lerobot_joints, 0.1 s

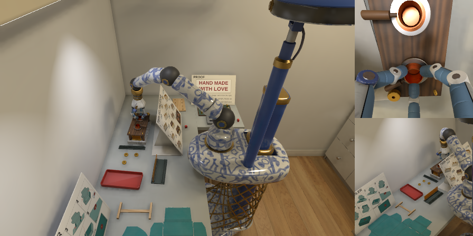R joints 20 53 -22 75 21 56 -9, 540 -305 108, 0 0 -100, 81 -59 0, 23, tips 0 -20 145, 17 9 145, -17 10 145. Torso joints 578. Base. Camera 308 827 993, -1 -78 -62, -100 1 1
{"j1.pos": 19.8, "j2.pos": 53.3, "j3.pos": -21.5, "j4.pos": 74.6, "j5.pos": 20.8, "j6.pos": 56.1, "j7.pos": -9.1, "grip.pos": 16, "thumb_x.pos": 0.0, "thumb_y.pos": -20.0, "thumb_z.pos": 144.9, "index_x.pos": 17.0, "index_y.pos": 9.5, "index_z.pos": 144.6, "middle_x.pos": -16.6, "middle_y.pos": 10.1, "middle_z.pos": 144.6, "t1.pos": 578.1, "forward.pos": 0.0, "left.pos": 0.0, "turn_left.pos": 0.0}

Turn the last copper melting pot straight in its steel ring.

{"j1.pos": 19.0, "j2.pos": 53.6, "j3.pos": -23.1, "j4.pos": 74.6, "j5.pos": 22.4, "j6.pos": 56.3, "j7.pos": -2.5, "grip.pos": 6, "thumb_x.pos": 0.0, "thumb_y.pos": -6.0, "thumb_z.pos": 138.0, "index_x.pos": -2.0, "index_y.pos": -0.5, "index_z.pos": 133.6, "middle_x.pos": 2.4, "middle_y.pos": -1.0, "middle_z.pos": 133.6, "t1.pos": 578.1, "forward.pos": 0.1, "left.pos": -0.1, "turn_left.pos": 0.0}
